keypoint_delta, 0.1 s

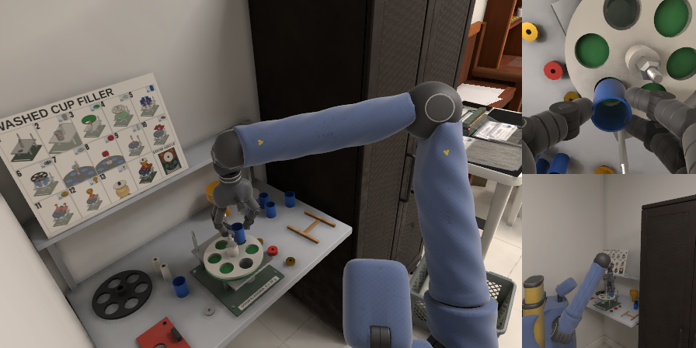R -136 682 788, -3 100 8, -95 0 -31, 29, tips 0 -26 176, 15 24 178, -15 26 178. Base. Camera 838, -5 54 84, 100 10 0

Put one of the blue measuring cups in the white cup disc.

R502504501485500494513500504t500513495i500490497m500488497 B500500500
